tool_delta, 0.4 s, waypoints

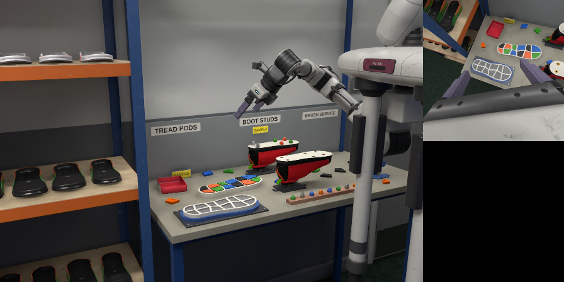R 120 217 1323, -51 74 43, 59 -5 80, 110. Base. Camera 597, 0 23 97, 100 2 0

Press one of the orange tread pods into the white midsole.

R514486594538504477446 B500500500
